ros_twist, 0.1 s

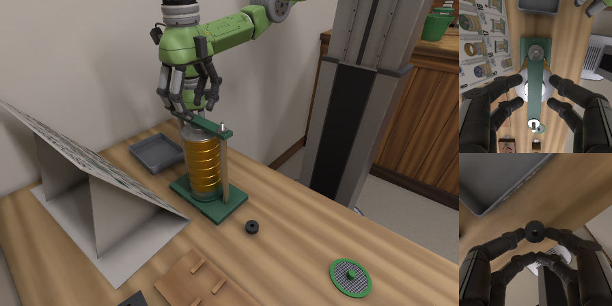R 470 -225 48, -1 0 -100, -57 -82 0, 23, tips 18 -20 146, 18 20 147, -18 6 142, -18 -6 142. L 592 -33 243, 0 1 -100, -99 -11 0, 35, tips 19 25 147, 18 -26 147, -18 -25 146, -18 26 146. Camera 830 355 464, -51 -61 -60, -75 66 -3

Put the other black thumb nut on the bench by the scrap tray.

right_twist: {linear: {x: 0.002, y: -0.007, z: -0.069}, angular: {x: -0.05, y: 0.02, z: -0.09}}
right_gripper: {position: 0.008}
right_thumb: {thumb_x: 0.000, thumb_y: 0.000, thumb_z: 0.000}
right_index: {index_x: 0.000, index_y: 0.000, index_z: 0.000}
right_middle: {middle_x: 0.000, middle_y: 0.000, middle_z: 0.000}
right_ring: {ring_x: 0.000, ring_y: 0.000, ring_z: 0.000}
left_twist: {linear: {x: 0.000, y: 0.001, z: 0.000}, angular: {x: 0.00, y: 0.00, z: 0.00}}
left_gripper: {position: 0.035}
left_thumb: {thumb_x: 0.000, thumb_y: 0.000, thumb_z: 0.000}
left_index: {index_x: 0.000, index_y: 0.000, index_z: 0.000}
left_middle: {middle_x: 0.000, middle_y: 0.000, middle_z: 0.000}
left_ring: {ring_x: 0.000, ring_y: 0.000, ring_z: 0.000}
